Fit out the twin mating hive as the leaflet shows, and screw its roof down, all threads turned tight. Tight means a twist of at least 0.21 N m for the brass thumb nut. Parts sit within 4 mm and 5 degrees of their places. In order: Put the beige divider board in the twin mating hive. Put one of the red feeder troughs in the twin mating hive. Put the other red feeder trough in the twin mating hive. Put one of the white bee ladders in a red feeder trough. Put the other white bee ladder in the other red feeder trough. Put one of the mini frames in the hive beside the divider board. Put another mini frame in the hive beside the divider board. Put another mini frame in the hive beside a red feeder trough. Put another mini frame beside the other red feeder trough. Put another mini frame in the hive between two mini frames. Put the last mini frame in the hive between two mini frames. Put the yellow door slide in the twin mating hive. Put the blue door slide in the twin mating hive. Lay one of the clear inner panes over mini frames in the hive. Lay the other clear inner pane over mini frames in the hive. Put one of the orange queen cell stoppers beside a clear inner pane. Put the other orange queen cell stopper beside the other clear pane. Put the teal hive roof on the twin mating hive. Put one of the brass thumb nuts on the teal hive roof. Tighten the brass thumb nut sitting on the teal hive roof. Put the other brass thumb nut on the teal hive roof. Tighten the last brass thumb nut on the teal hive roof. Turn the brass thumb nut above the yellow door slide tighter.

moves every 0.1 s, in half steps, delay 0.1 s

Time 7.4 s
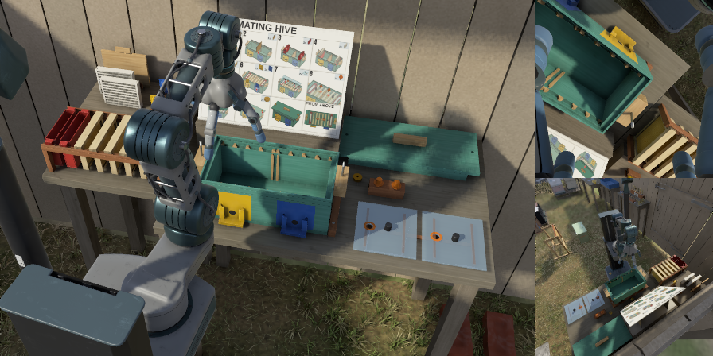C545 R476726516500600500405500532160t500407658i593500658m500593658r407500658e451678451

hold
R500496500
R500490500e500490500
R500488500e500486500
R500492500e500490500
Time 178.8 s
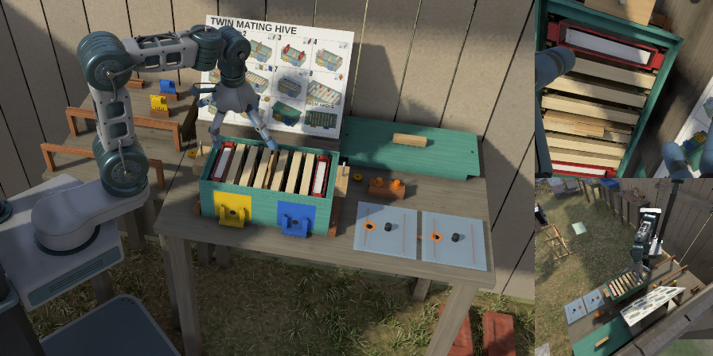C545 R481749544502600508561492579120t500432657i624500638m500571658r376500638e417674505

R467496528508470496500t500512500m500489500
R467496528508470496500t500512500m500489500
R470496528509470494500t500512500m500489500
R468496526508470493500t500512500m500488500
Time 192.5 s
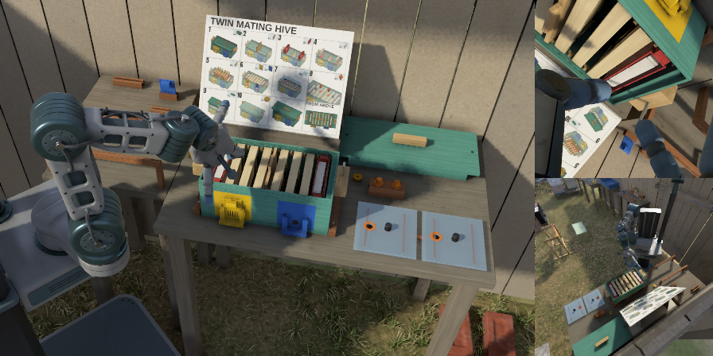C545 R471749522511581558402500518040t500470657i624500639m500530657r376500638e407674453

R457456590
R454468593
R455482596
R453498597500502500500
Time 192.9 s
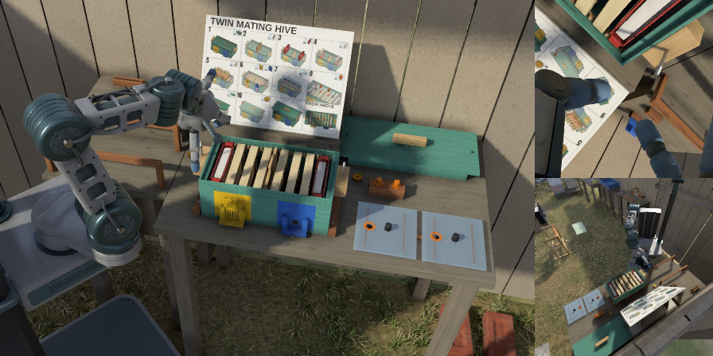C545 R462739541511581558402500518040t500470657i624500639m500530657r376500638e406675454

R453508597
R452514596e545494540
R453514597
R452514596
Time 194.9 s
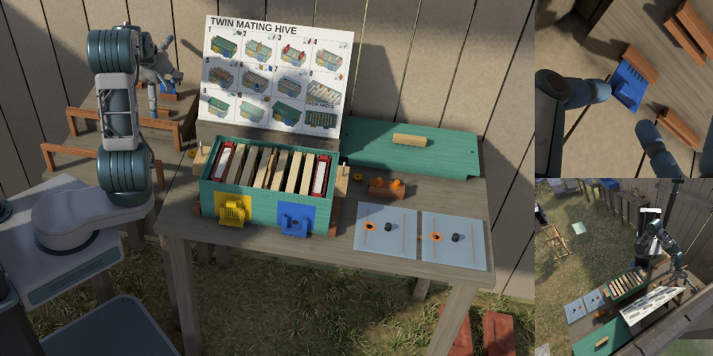C545 R424766621512581558402500520040t500470657i624500639m500530657r376500638e418678521

hold
R498516509500502500500
R497532518e497516528
R497536520500502500500e498520530
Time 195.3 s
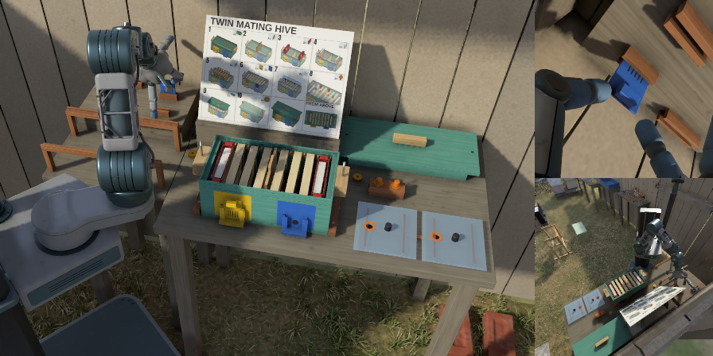C545 R424767621512581558402500520040t500470657i624500639m500530657r376500638e418678522

R502528514
R501514506
R500504503
hold
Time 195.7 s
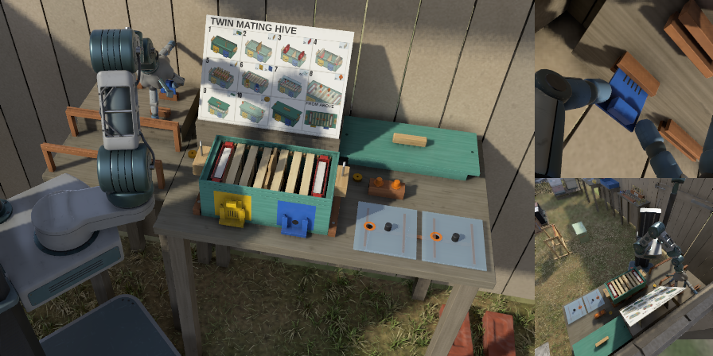C545 R424773625512581558402500521040t500470657i624500639m500530657r376500638e418681526

hold
Rt500510500m500490500
Rt500504498m500495498
Rt500504500m500497500
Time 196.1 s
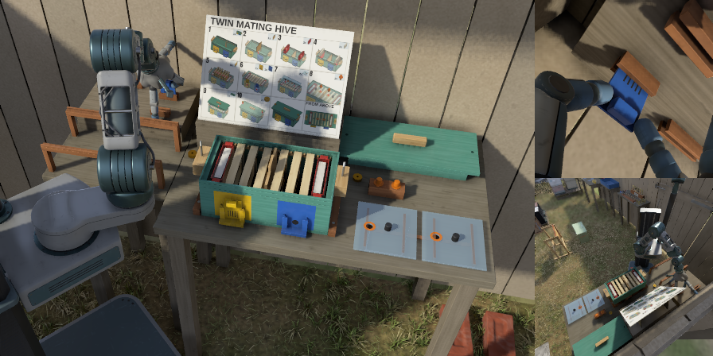C545 R424773625512581558402500521031t500475658i624500639m500525657r376500638e418681527

Rt500502499m500498499
Rt500507498i499500501m500490497r502500501
Rt500512495i495500504m500482492r505500504
Rt500514494i493500506m500478490r507500506
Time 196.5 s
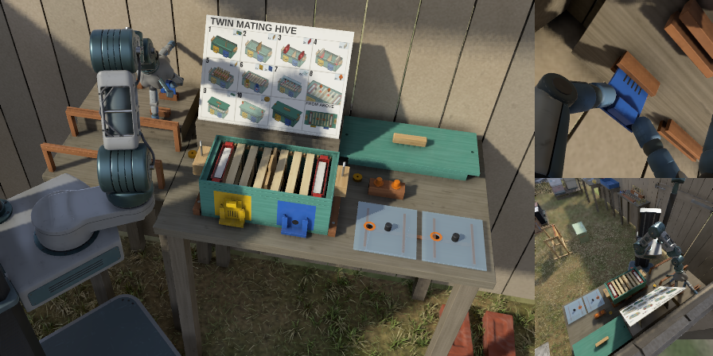C545 R424773625512581558402500521030t500476657i623500639m500525657r377500639e418681527

Ri493500506r507500505
R500492500i493500505r507500505
R500478500i493500505r507500505
R500466500i493500505m500478489r507500505
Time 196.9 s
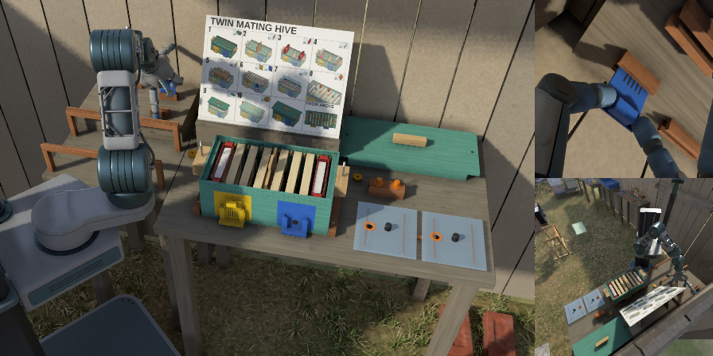C545 R424772625512581558402500521029t500476657i614500646m500525658r386500646e418681526

R500464500i493500505r507500505
R500474500i493500505r507500504
R500486500r507500504
Ri499500501r508500504
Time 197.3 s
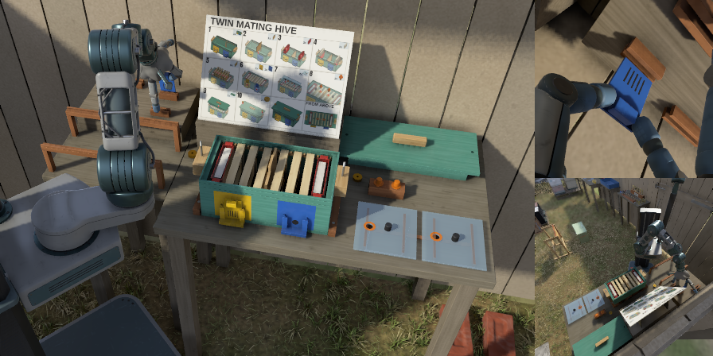C545 R424766625512581558402500521029t500476657i606500652m500525658r394500651e418680523

Ri503500498r507500504
hold
R506488492
R515464479
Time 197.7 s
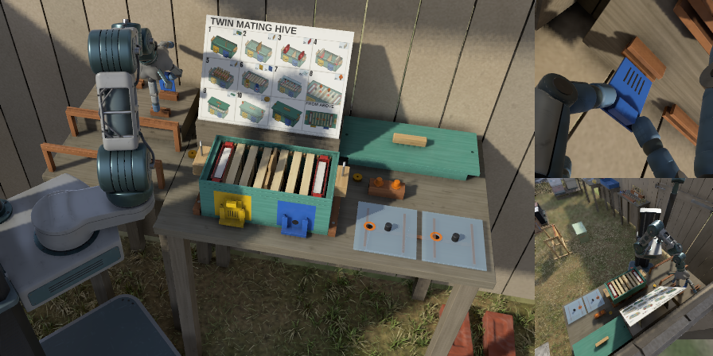C545 R424765625512581558402500521029t500476657i608500651m500525658r401500655e418680523

R526438465
R533420455
R537412450
R538408451
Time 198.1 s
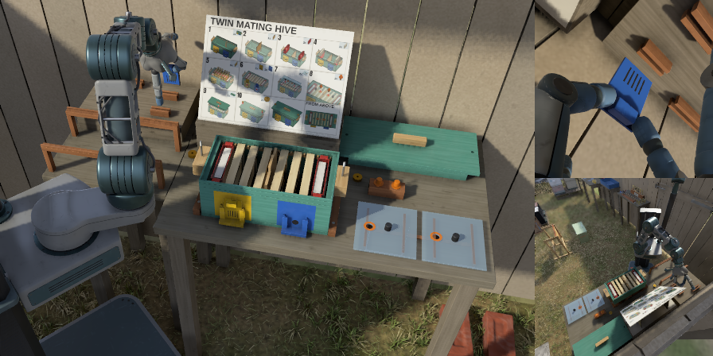C545 R430751617512580558402500521029t500476657i608500651m500525658r402500656e420676513

R538408451
R538410451
R542416446497500500500
R546426437
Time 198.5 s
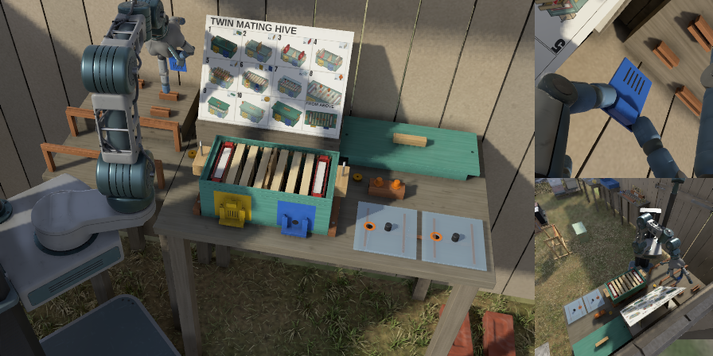C545 R438732606512581558402500521029t500476657i608500651m500525658r402500656e422674498

R555450429
R561478421
R564500416499498502500
R565512414
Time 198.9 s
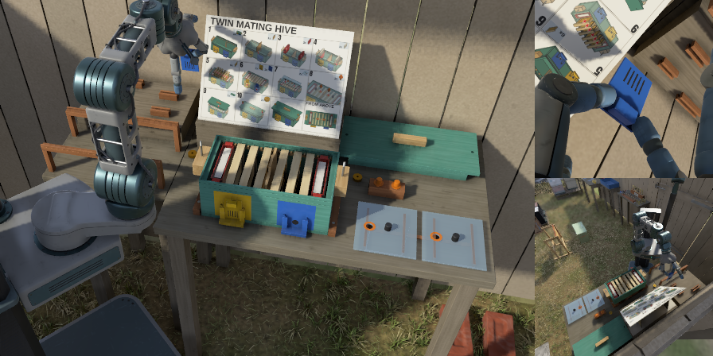C545 R449724590512581557402500521029t500476657i608500651m500525658r402500656e422674485

R564516413
R564518413
R565518414498500499500
R565518414
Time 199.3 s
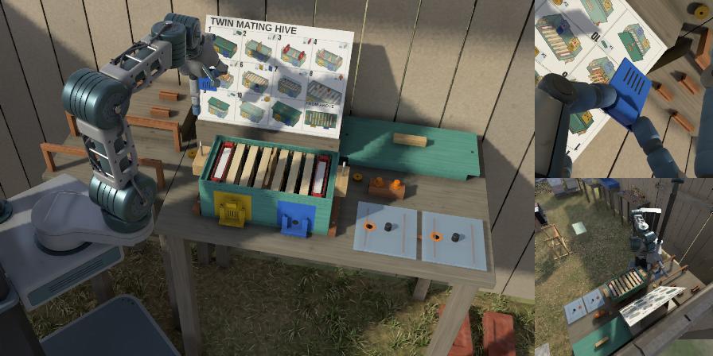C545 R463727571511581557402500520029t500477657i608500651m500525658r402500656e420674474

R565518414497498500500
R564518413
R565518414e517500477
R565518414
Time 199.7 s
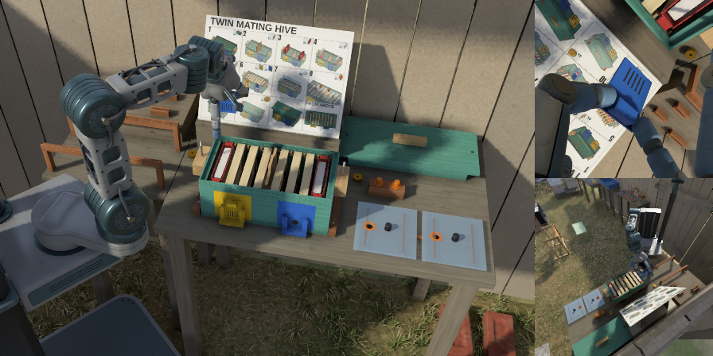C545 R477731553511582556402500519029t500477657i608500651m500525658r402500656e419674468

R565518411499500502500
R565518414
R565518414
R564518413
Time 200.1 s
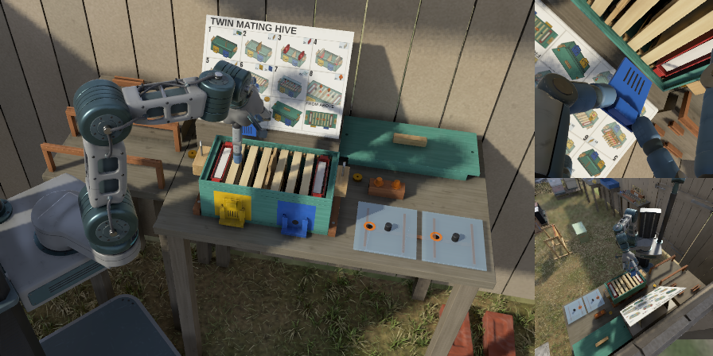C545 R490735534510582556402499519029t500477657i608500651m500525658r402500656e425674464

R564518413
R565518414497500500500
R564520416
R564524416
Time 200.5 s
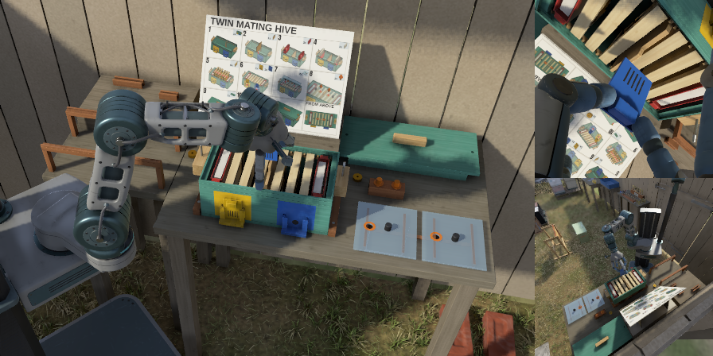C545 R504739515510583555402499519029t500477657i608500651m500525658r402500656e434677460

R559538419
R552558429500500500500
R541574448
R530584462
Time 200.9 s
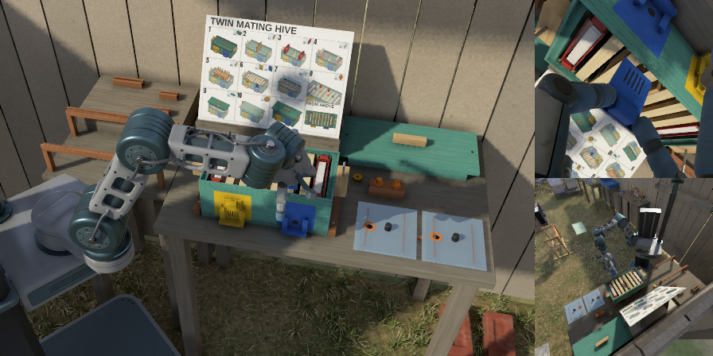C545 R516749499510583555402499519029t500477657i608500651m500525658r402500656e446682454

R521580478
R512568497498500499500
R509556514
R508546523
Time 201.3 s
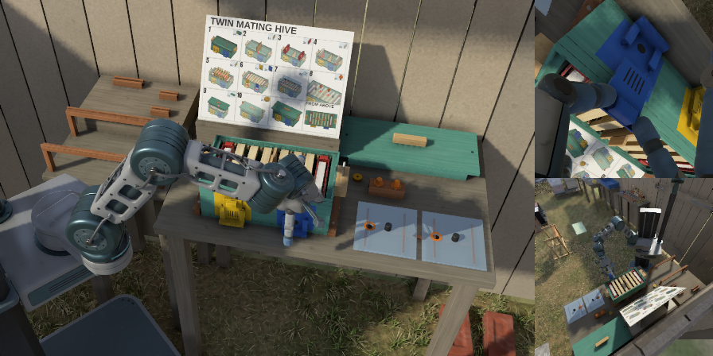C545 R520765496509583555402499518029t500477657i608500651m500525658r402500656e452687451

R503532522
R501514513
hold
hold
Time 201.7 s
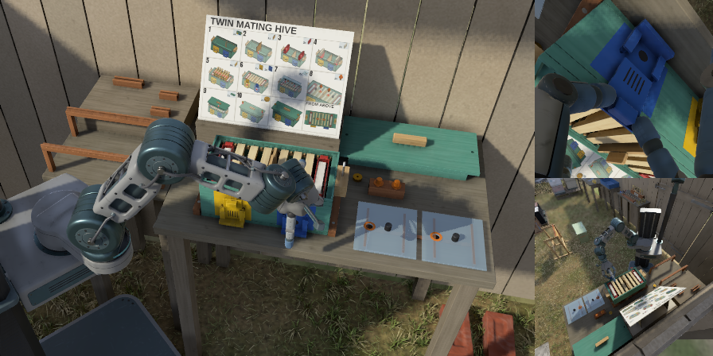C545 R521770499510583555402499518029t500477657i608500651m500525658r402500656e454688453

hold
R502508507
R505516511
R503518510
R500514503
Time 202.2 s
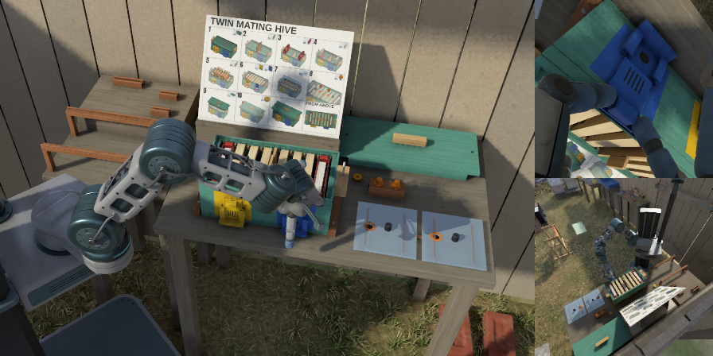C545 R521773500510583555402499518029t500477657i608500651m500525658r402500656e455688454

R500510500
R500510500
hold
R500502500
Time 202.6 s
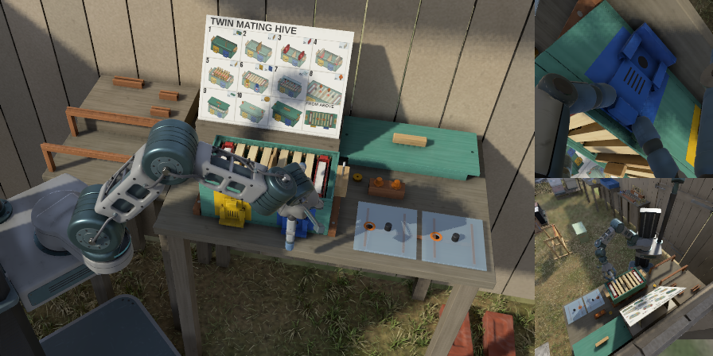C545 R521775501510583555402499518029t500477657i608500651m500525658r402500656e456689454

hold
hold
R500520500e506512495
R500540500499500502500
R500544500
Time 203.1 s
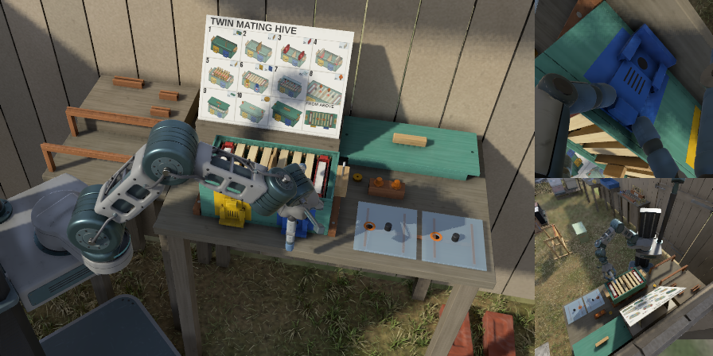C545 R521777501510583555402499518029t500477657i608500651m500525658r402500656e456690454

R499534502
R499518502
hold
R500500500
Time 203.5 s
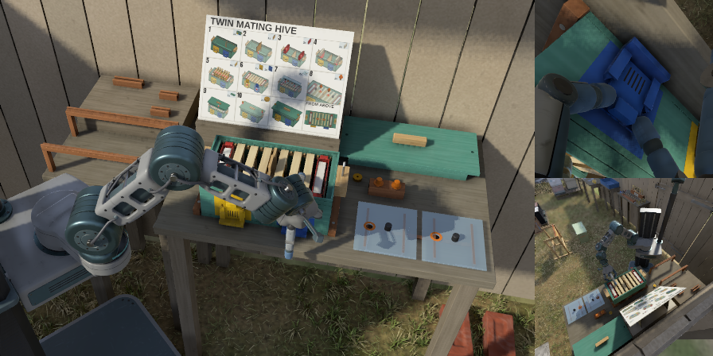C545 R521784501509583555402499518029t500477657i608500651m500525658r402500656e459693454

R500500500
Ri501500499
Rt500509495i505500497m500484492r494500497
Rt500501499i506500496m500496497r485500491
Rt500495500i512500490m500504499r476500483
Rt500494501m500505500
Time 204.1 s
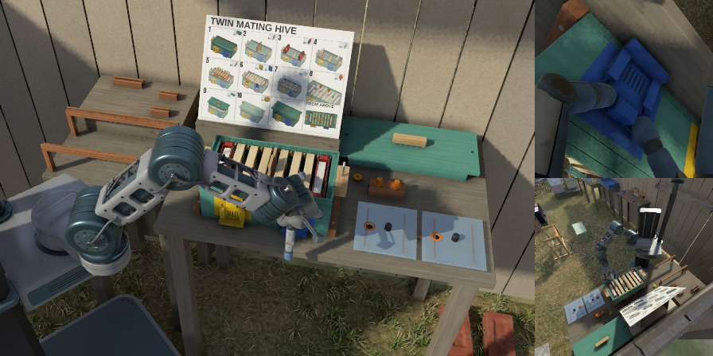C545 R521784501509583555402499518030t500476657i612500648m500525657r396500653e459693454

Rt500494501i509500492m500506501r487500490
R500496497t500498501m500503501
R498478489498500499500
R497456480494500501500
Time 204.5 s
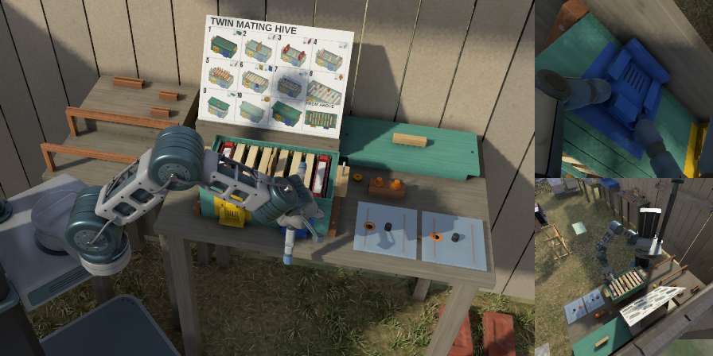C545 R521784501509583555402499518040t500470658i623500639m500530657r376500638e458693454

R495440484480500503500
R499432494468500506500
R501428506461500506500
R501430506460500508500
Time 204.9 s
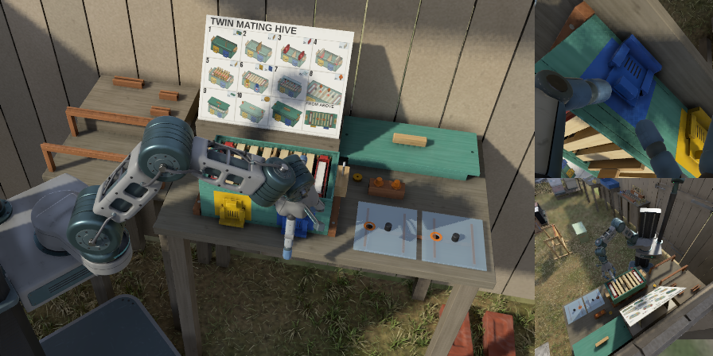C545 R521772497508590544402499519040t500470658i624500638m500530658r376500638e453687456

R501430506460498508500
R502432504458500506500
R501438506464500506500
R501444506466500505500
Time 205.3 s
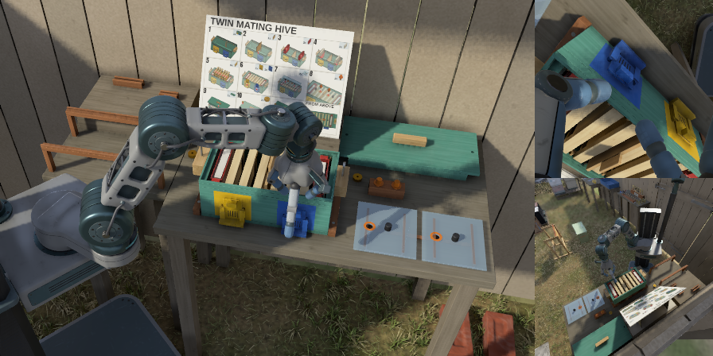C545 R521758497503599516402500519040t500471658i624500638m500530658r376500638e451684467

R499462504476500505500
R497484508
hold
R500500500
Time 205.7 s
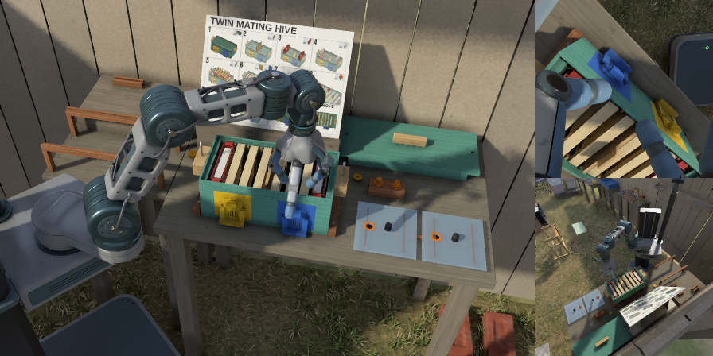C545 R521750497500600501402500519040t500471658i624500638m500530658r376500638e452684474

hold
hold
Rt500499500
Rt500489503i495500504m500510503r505500504
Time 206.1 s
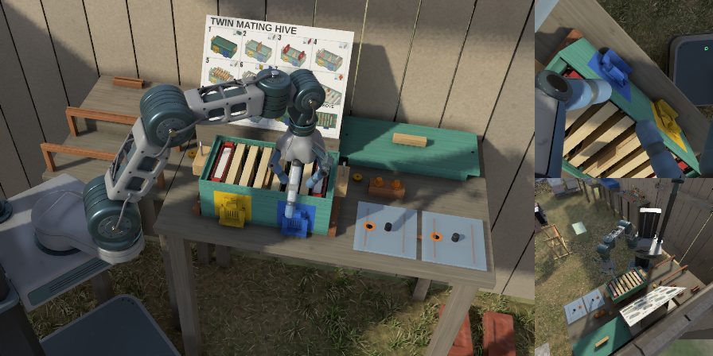C545 R521750497500600500402500519040t500471658i624500638m500530658r376500638e452684475

Rt500468505i485500511m500532506r515500511
Rt500454503i476500516m500547503r524500516
Rt500454497i475500514m500549497r525500515
Rt500467494i483500509m500536494
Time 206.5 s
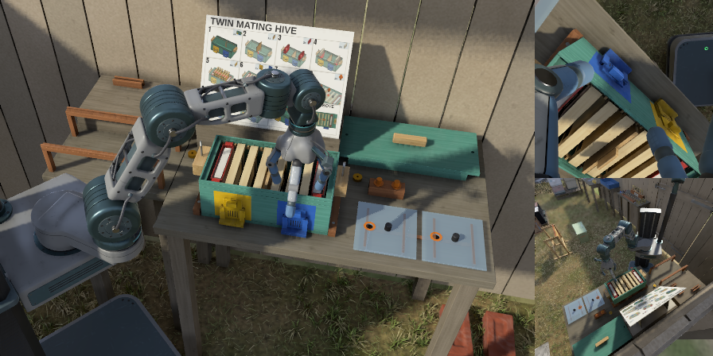C545 R521750497500600500402500519098t500440663i611500648m500557663r389500648e452684475

hold
hold
hold
R469496515500512500500t500507500i492500501m500493500r508500501
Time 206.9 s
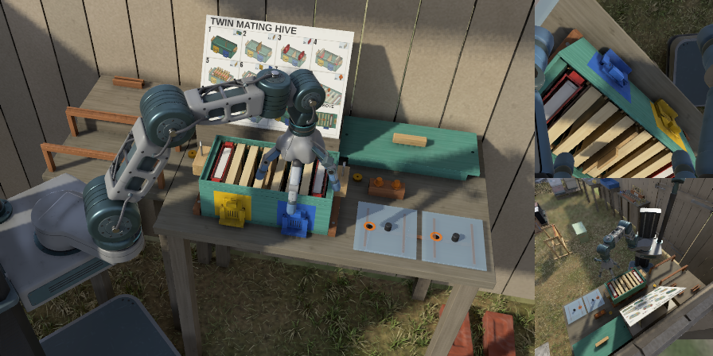C545 R521750497500600500402500519160t500407658i594500657m500592658r405500657e452684475

R438490531500526500500t500512500i487500500m500488500r513500500
R416484540500534500500t500511500i488500500m500489500
R412486542500536500500t500511499i489500499m500490499r510500499
R412486542500538500500t500511500i489500500m500489500r511500500e441480489
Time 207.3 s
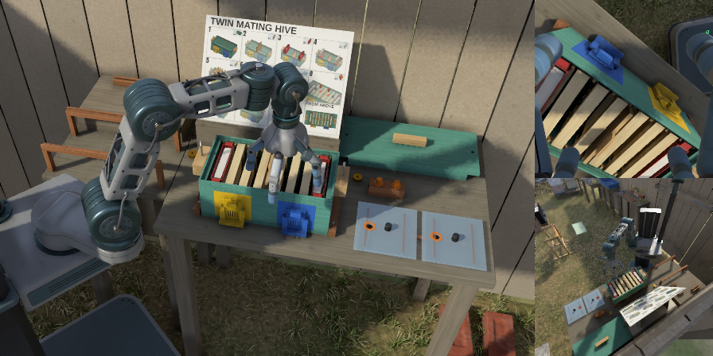C545 R510748503500600500406500534145t500418658i583500658m500582658r417500658e443680474

R411486544499538502500t500511500i488500500m500489500r512500500
R411486544500538503500t500512500i488500500m500488500r512500500
R412486545500536503500t500512500i488500500m500489500r511500500
R411486544500536503500t500512500i488500500m500489500r511500500
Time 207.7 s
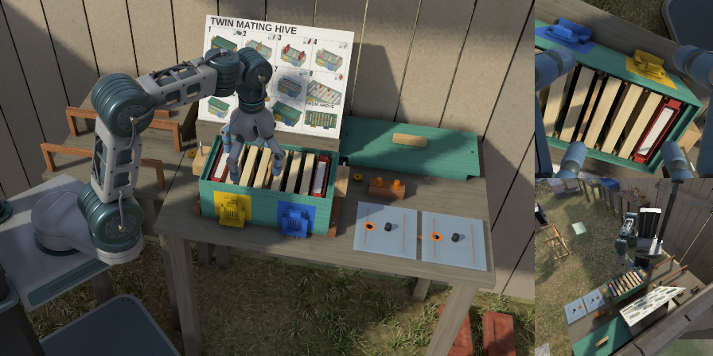C545 R491745512501600500419501559118t500432658i569500658m500569658r430500658e431676472

R411486544502536501500t500512500i488500500m500489500r512500500
R411486544500538500500t500512500i488500500m500488500r512500500
R411486544499538502500t500512500i488500500m500488500r512500500
R411486547500536503500t500512500i488500500m500488500r512500500
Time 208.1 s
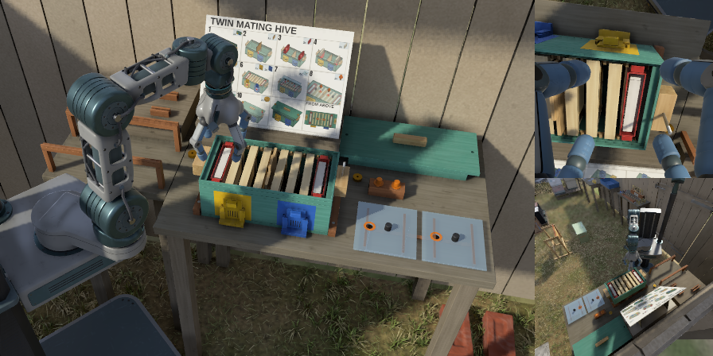C545 R472742521501600500438501579089t500448658i555500658m500556658r443500658e422674469

R412484545500536503500t500512500i488500500m500488500r512500500
R411484544500538503500t500512500i488500500m500487500r513500500
R411486544500538503500t500513500i487500500m500487500r513500500
R412486545500536503500t500508500i487500500m500487500r513500500
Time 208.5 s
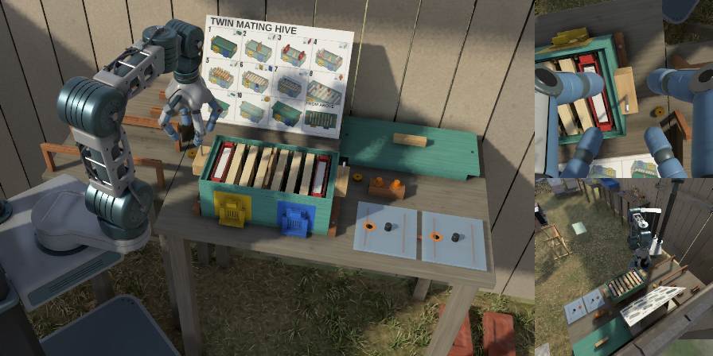C545 R453739531501600500462500593059t500463658i541500658m500542658r458500658e419674468

R412486545500536500500t500506500i489500500m500492500r512500500
R412486545500536500500i494500500m500494500r506500500
R411486544500536503500t500502499i497500499m500497499r503500499
R412486545500538503500t500501500i499500500m500497500r502500500
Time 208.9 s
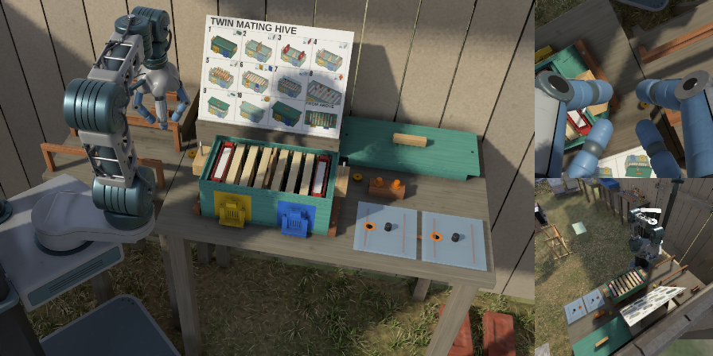C545 R435737540501600500489500599038t500473658i528500658m500530658r472500658e421674470

R412486545500538500500i499500500
R411486547500536500500r501500500
R414486543500536500500m500499500
R420484538502534501500
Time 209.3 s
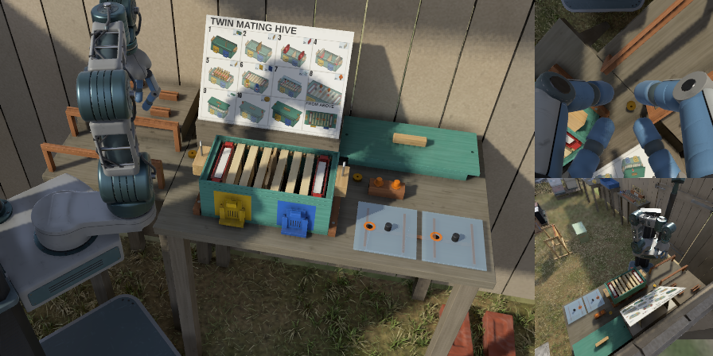C545 R416734550501600500516500599034t500474658i527500658m500527658r473500658e423674479

R431486534502530501500
R457490521502518501500
hold
hold
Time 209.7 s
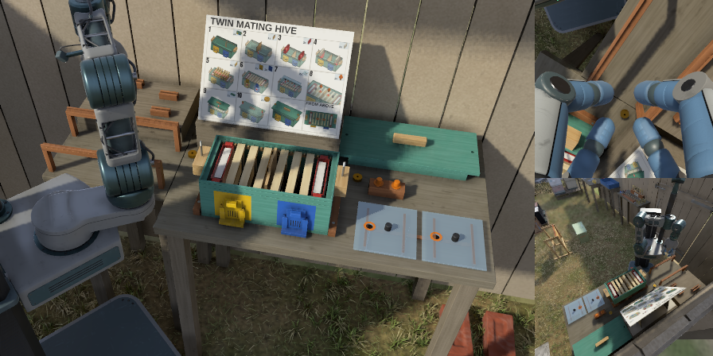C545 R402732557501600500536500593034t500474658i527500658m500527658r473500657e423674489

R501496498
hold
hold
B499500495
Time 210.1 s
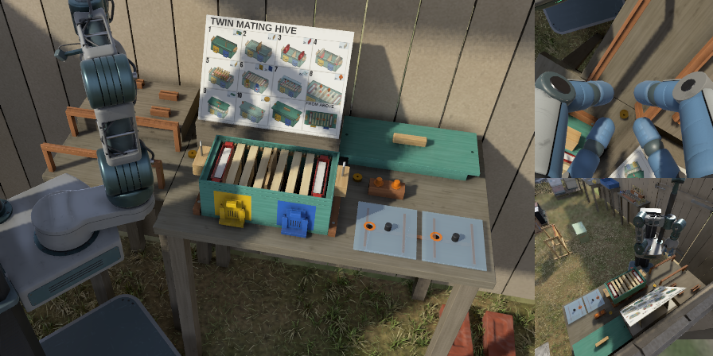C545 R402731557500600500537500593034t500474658i527500658m500527658r473500657e423674489

B496500487
B493500477
B490500468
R501500498 B487500460
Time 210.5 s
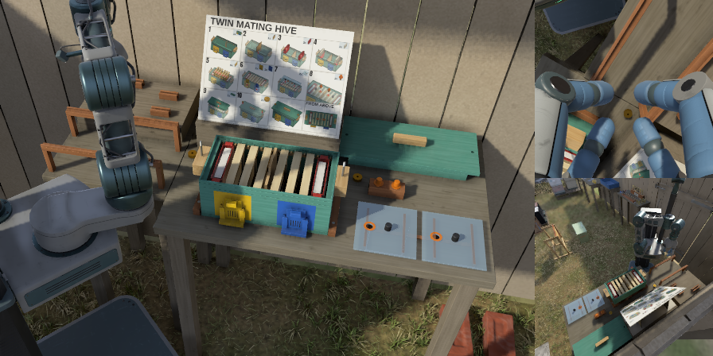C545 R403731555500600500540500592034t500474658i527500658m500527658r473500657e422674486

B485501452
B483501445
B481501440
B479501435
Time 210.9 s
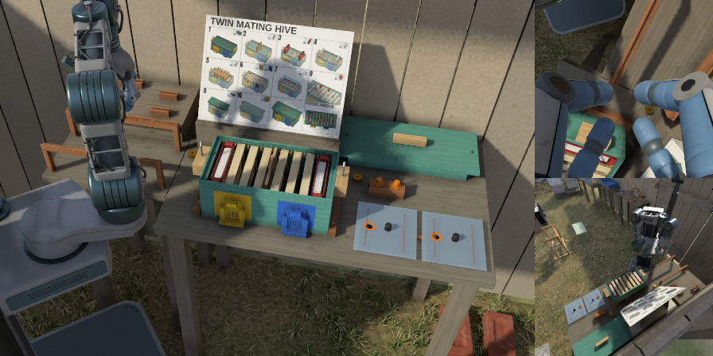C545 R409731545500600500553500585034t500474658i527500658m500527658r473500657e418674474

B477502429
R501500498 B476502424
B476502423
B475502422
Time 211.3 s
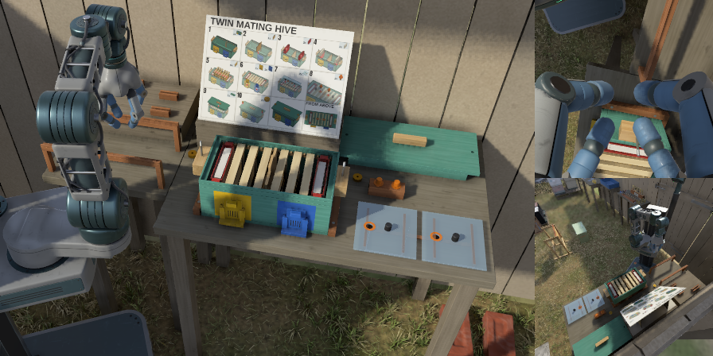C545 R416731529500600500570500572034t500474658i527500658m500527658r473500657e408674458

B475502421
B475502421
B475502422
B476502425
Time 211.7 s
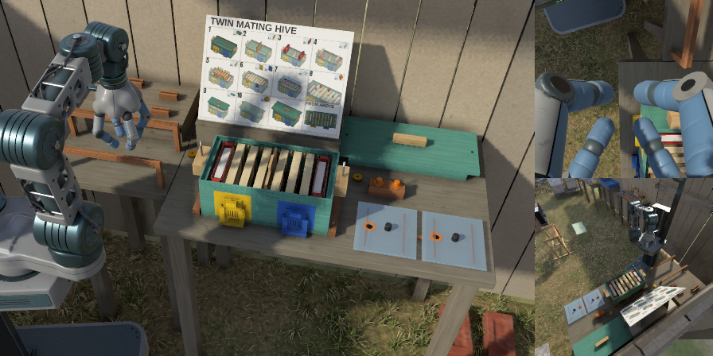C545 R419731510500600500585500552034t500474658i527500658m500527658r473500657e394674443

B477502429
R502500501 B478502434
B480502439
B482502445
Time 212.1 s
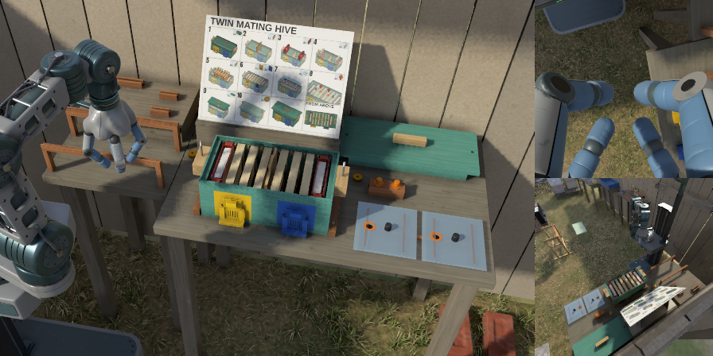C545 R417731492500600500595500532034t500474658i527500658m500527658r473500657e378674432

B484501452
B487501460
B489501467
B492501474
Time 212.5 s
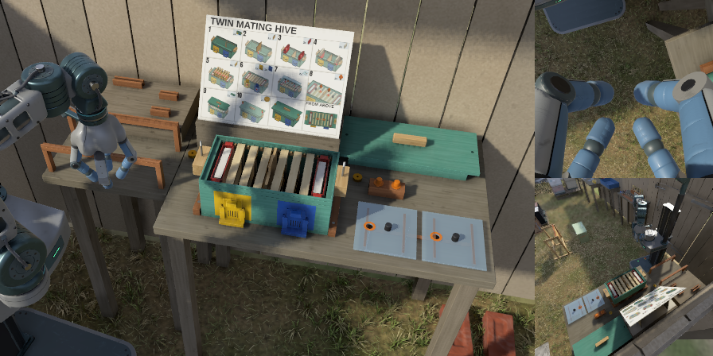C545 R413731481501600500599499517034t500474658i527500658m500527658r473500657e365674428

R499500502 B495501483
R500500503 B498501492
B502501498
B508501500
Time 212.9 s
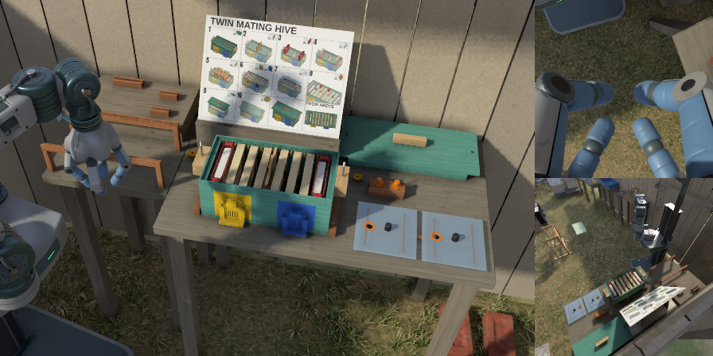C545 R412731477500600500599500511034t500474658i527500658m500527658r473500657e361674427

B515501499
B523501497
B530500495
B536500494
